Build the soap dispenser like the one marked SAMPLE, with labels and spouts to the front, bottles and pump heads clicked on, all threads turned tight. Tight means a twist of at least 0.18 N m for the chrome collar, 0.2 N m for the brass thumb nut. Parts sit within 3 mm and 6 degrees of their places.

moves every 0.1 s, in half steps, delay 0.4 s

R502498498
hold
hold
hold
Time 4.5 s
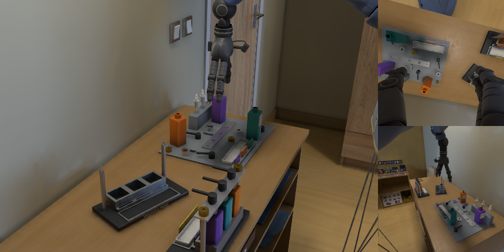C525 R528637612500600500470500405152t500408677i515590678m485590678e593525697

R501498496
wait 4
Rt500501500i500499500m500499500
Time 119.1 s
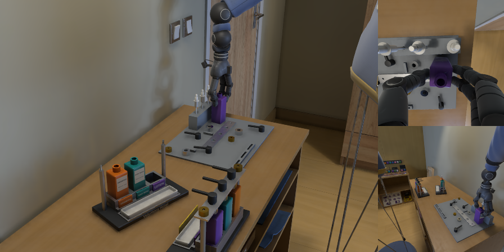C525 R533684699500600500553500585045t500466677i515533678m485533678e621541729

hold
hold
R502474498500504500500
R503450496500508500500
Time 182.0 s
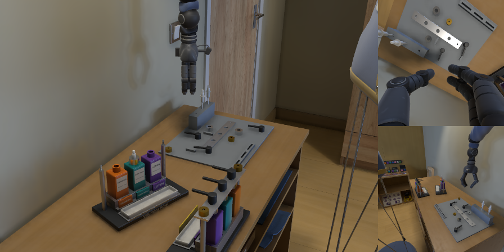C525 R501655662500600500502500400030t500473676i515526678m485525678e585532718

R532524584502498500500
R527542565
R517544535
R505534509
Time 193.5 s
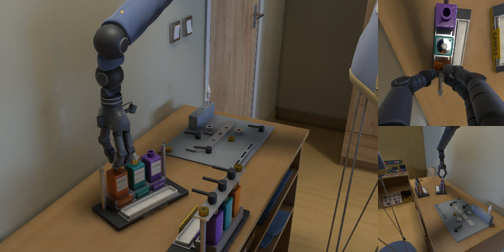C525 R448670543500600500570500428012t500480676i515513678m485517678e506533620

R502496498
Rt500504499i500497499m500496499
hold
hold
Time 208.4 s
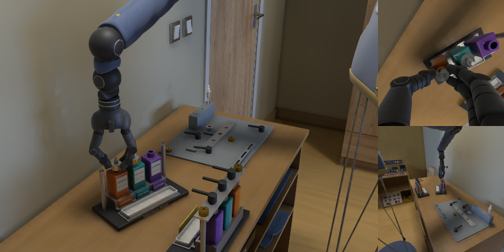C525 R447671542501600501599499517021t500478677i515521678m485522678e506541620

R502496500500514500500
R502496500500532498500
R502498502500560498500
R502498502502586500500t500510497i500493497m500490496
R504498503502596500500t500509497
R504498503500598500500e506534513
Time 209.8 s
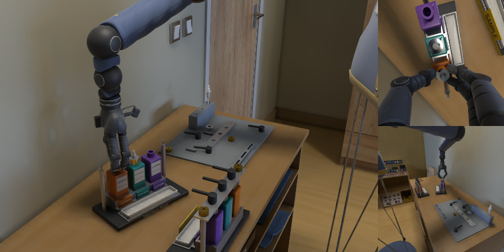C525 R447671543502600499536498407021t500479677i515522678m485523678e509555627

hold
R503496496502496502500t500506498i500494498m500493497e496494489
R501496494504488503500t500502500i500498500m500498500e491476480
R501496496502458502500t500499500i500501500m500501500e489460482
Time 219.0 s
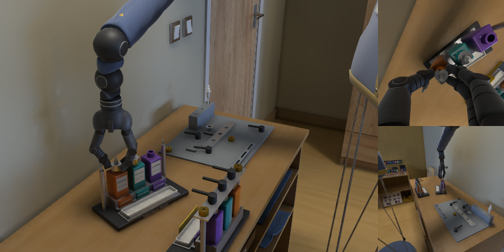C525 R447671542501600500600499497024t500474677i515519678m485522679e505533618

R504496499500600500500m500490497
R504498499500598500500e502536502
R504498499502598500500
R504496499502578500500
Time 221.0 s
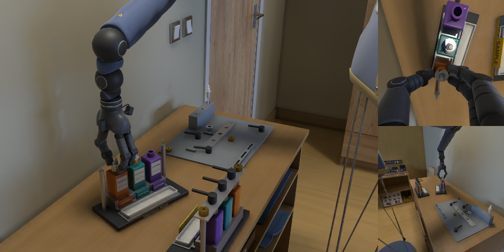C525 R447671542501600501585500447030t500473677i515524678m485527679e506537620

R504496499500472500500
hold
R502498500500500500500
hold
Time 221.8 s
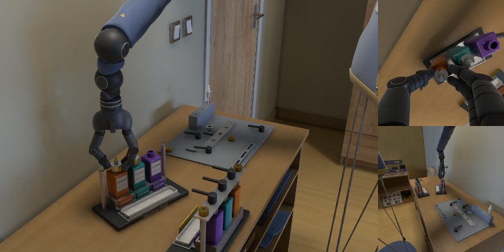C525 R447671542500600501599500517030t500473677i515525678m485526679e505529615

R502498500500520500500t500503499i500498499m500498499
R502498500500546500500t500507497i500497498m500495498
R502498500500578500500t500511496i500494497m500493497
R504498501500596500500t500512496i500492497m500491497e500540514
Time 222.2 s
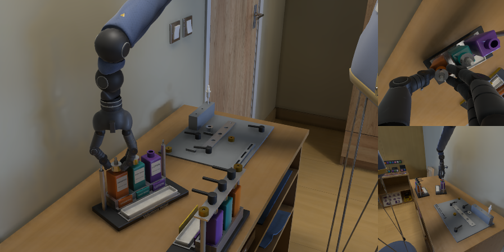C525 R447671542500600501599500514023t500476678i515521679m485522679e505529616

R504496501500602500500
R504496499500602500500
R504496499502600500500m500491497
R504498499502600500500e503536505
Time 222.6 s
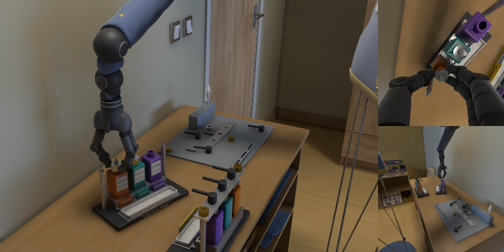C525 R447671542500600500595500470022t500477677i515520678m485522678e505534618

R504498499500598500500
R504496499500590500500
R504496499500556500500
hold
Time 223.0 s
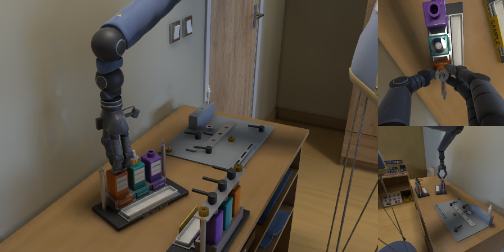C525 R447672542500600500547500412021t500477677i515520678m485522678e506542622

R502496498500502500500
hold
Rt500507498i500494499m500493498
R502496498502496500500t500502499i500498499m500497499
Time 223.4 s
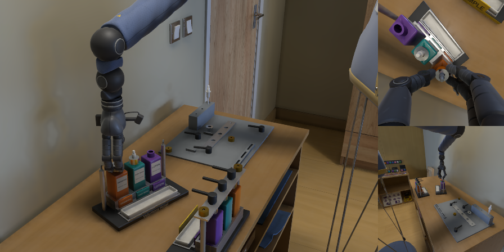C525 R448672543500600500496500400021t500478677i515520678m485522678e508548625

R502496498502488500500t500499500i500501500m500501500
R500496498500456500500t500498500i500502500m500502500
R500496498500424500500t500497500i500503500m500503500e494476485
R502498498500412500500m500503500
R502498498500410500500e493470481
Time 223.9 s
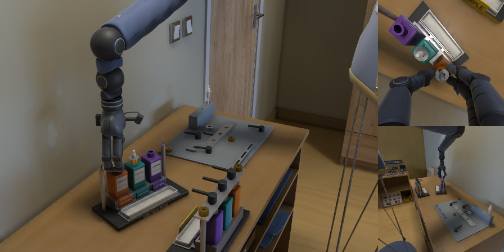C525 R448672543500600500497500400022t500477677i515521678m485522679e507548625

R500496498500410500500i500501500
R500496498500408500500
R501496496500408500500m500499500e493470477
R500496498500410500500i500501500
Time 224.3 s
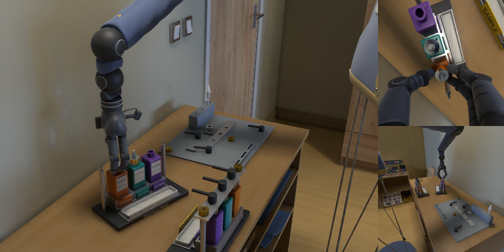C525 R448672542500600500544500410028t500474677i515524678m485525679e507543623

R503496496500410500500
R505498497500414500500e497472481
R502496498500448500500
R502496500500484500500
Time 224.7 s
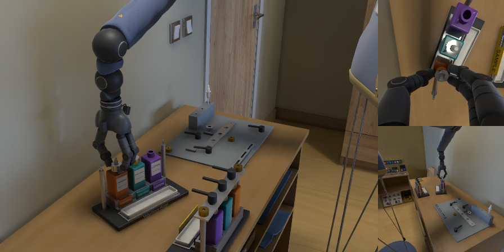C525 R447672542500600500592500460029t500473677i515525678m485526679e506536619

hold
hold
hold
hold
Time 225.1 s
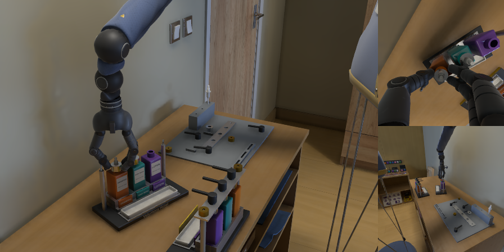C525 R447672542500600501599500516029t500473677i515525678m485525679e505529615

R503498496500502502500t500506500i500494500m500493500
R502498498500506502500
R502496498500516500500t500502500i500494500m500493500
R502496498500530500500t500499499i500498499m500498499
R502498500500558500500t500506498i500497499m500495498
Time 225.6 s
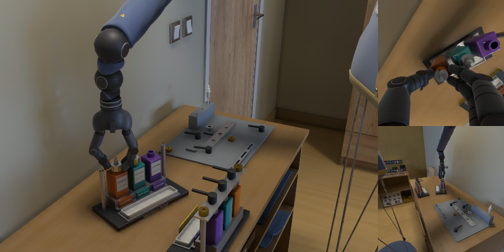C525 R447671542500600500599500516029t500473677i515525678m485525679e505529615

R502498500500588500500t500511497i500495498m500493497
R502498500500600500500t500513496i500493498m500489496e499540510
R504498501502602500500
R504498499502602500500
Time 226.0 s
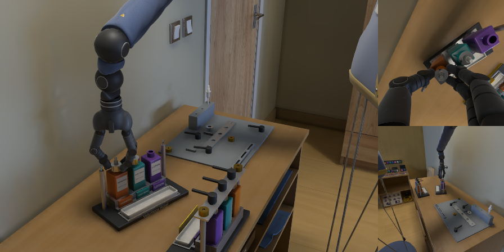C525 R447671542500600500600500504023t500475677i515521679m485521679e505531617

R504498499500598500500
R504498499500596500500e503534507
R504498499500598500500
R504496499500578500500
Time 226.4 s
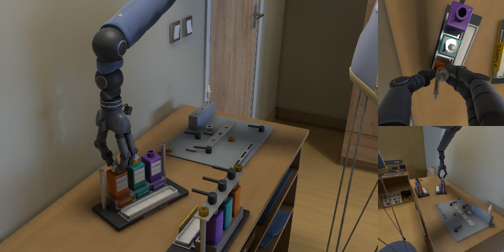C525 R447672542500600500578500437021t500478677i515520678m485522679e506539621

R502498498500542500500
hold
hold
R502496498502496500500t500508497i500494498m500491497
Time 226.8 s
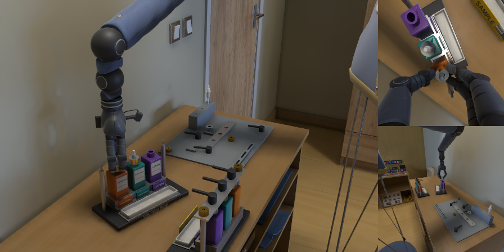C525 R448672543500600500514500401021t500478677i515520678m485522679e507546624

R502496498502488500500t500503499i500498499m500496499
R500496498500456500500t500499500i500501500m500501500
R500496498500424500500t500498500i500502500m500502500
R500496498500410500500t500497500i500503500m500503500e494470483
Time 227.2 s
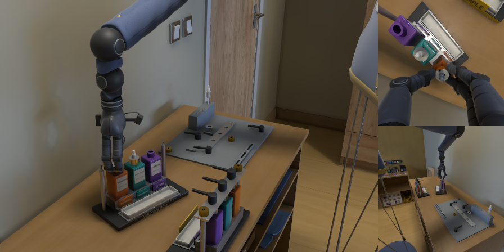C525 R448672543501600500495500400021t500478677i515520678m485522679e507549625

R502498498500408500500t500497500i500503500m500504500
R500496498500410500500
R502496498500408500500e495466479
R501496496500408502500m500500499
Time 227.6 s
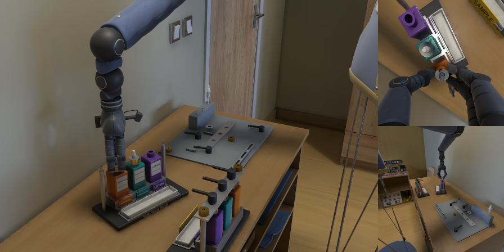C525 R447672542501600500527500404024t500476677i515522679m485523679e507546623

R503496496500410500500m500499499
R502498498500410500500
R503498496500416500500e496472475
R503496496500448500500
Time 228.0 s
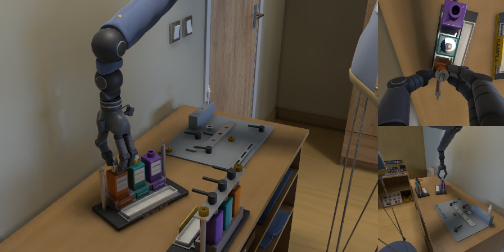C525 R447672542501600500583500444030t500473677i515525679m485527679e506538620

R502496498500482500500
hold
hold
R502496498500504500500t500505500i500495500m500496500
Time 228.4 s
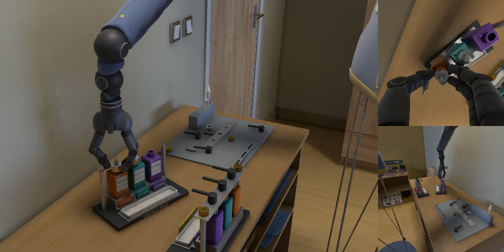C525 R447672542500600501600500509030t500473677i515525679m485526678e505530616

R502496498500508500500i500494500m500495500
R502496498500516500500t500506500i500494500m500495500
R502498498500528500500t500500499i500494500m500499500
R504498499500558500500t500503499i500498499m500498499
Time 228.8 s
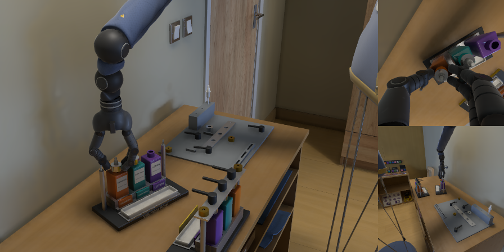C525 R447672542500600501599500517030t500473677i515525679m485526678e505529615

R504498501500588500500t500507497i500495497m500495498
R502498500502600500500t500512496i500494497m500492497
R502498498502602500500t500512496i500493497e503538507
R504498499500600502500m500492498
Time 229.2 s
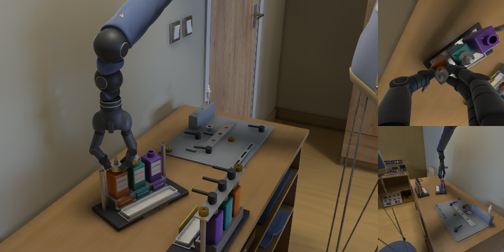C525 R447672542500600500600500504023t500476677i515521679m485523679e505531616

R504498499500598502500i500492498
R504496499500598500500e503536507
R505498497500598500500
R505498497500580500500
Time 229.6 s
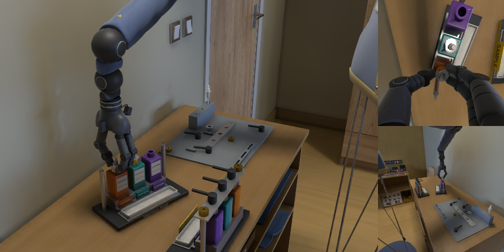C525 R447672542501600500578500437021t500477676i515520678m485522678e506539620

R502498498500540500500
hold
hold
R503496496502496500500t500508498i500494498m500493498
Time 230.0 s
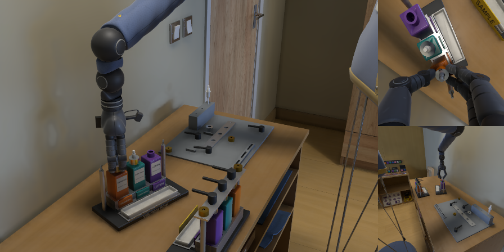C525 R448672542500600500513500401021t500477676i515520678m485522678e507547624

R503496496502488500500t500503499i500498499m500497499
R500498498500456500500t500499500i500501500m500501500
R500498498500424500500t500498500i500502500m500503500
R502496498500412500500t500497500i500503500m500504500e492470483
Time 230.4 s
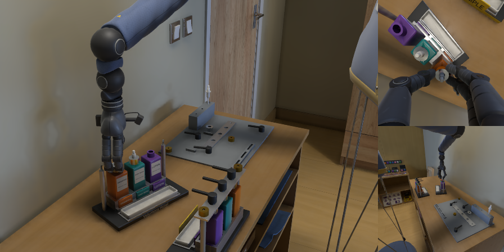C525 R448672542500600500496500400021t500477676i515520678m485522678e508549625

R502498498500410500500
R500496500500410500500i500502500
R500496498500408500500i500503500e491466476
R501496496500408500500i500502500
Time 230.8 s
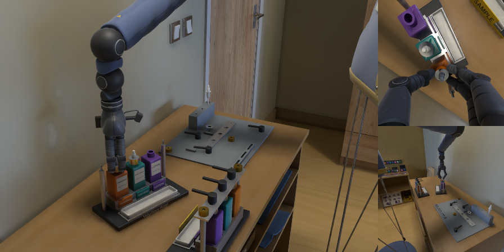C525 R447672542500600500527500404025t500475677i515522678m485523678e507546623

R503496496500408500500m500499500
R502496498500408500500
R502496498500416500500
R503496496500450500500
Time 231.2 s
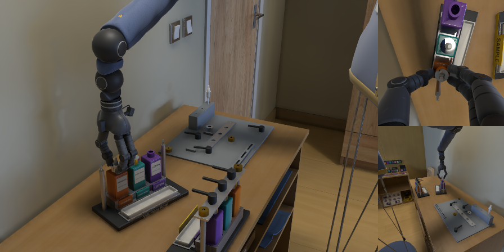C525 R447672542500600500583500444029t500473677i515524678m485526678e506538620

R502498498500482502500
hold
hold
R502496498500504500500t500505500i500495500m500496500
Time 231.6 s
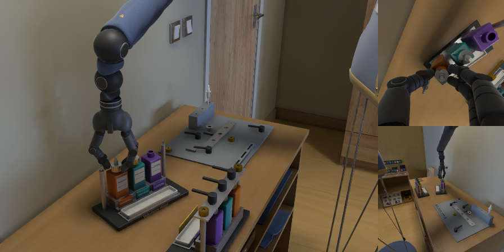C525 R447672542500600500600500509030t500473677i515525678m485525678e505531616

R502496498500508500500t500506500i500494500m500495500
R502496498500516500500t500506500i500494500m500495500
R502498498500530500500t500500499i500494500m500499500
R504498499500558500500t500504498i500497499m500497499
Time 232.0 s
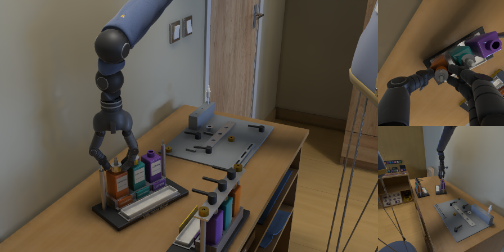C525 R447672542500600500599500517030t500473677i515525678m485525678e505530616

R504498501502586500500t500508497i500495498m500494498e501534506
R502498500502600500500t500512496i500494497m500492497
R504498499500604500500t500512496i500493497m500492497
R504498499500602500500e504544513
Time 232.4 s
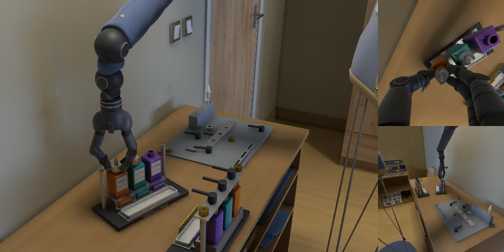C525 R447672542500600500600500503023t500476677i515521679m485523679e505532617

R504498499500598500500
R504496499500598500500
R504496499500596500500e502534502
R504496499500578500500
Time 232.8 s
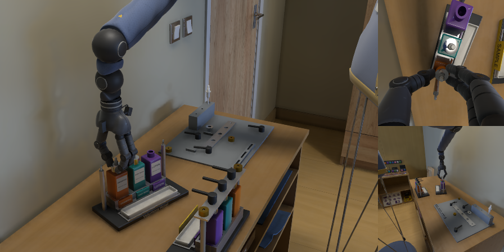C525 R447672542500600500577500436021t500477677i515520678m485522678e506540621

R505496497500540500500
hold
hold
hold
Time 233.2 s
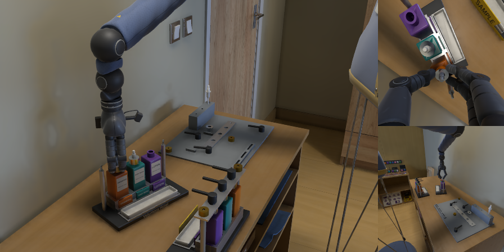C525 R448672542500600500513500401021t500477677i515520678m485522678e507547624

R502496498500496500500t500506499i500496499m500495499
R502496498500488500500t500501500i500499500m500499500
R502496498502456500500t500499500i500501500m500501500
R500498498502426500500t500497500i500503500m500503500
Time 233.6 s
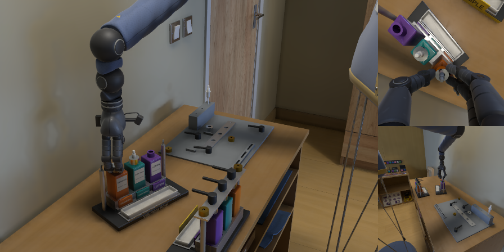C525 R448672542500600500495500400021t500477677i515520678m485522678e507549625

R500498498500412500500m500503500e494470483
R500498500500410500500
R500494500500408500500m500501500
R502498498500408500500i500502500
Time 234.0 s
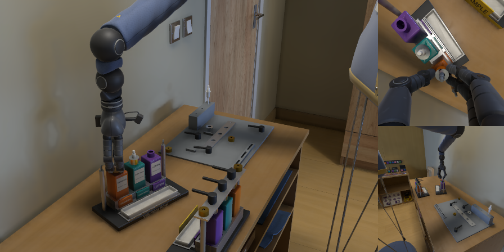C525 R448672542500600500511500401024t500476677i515521679m485523678e507547624

R501496496500408500500e492470483
R503496496500410500500
R501494496500410500500e495470477
R503496496500416500500
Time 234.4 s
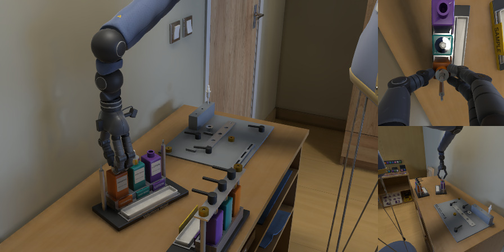C525 R447672542501600501572500430028t500474677i515524679m485525678e506540621

R503498496500448500500
R504498499500482500500
hold
hold
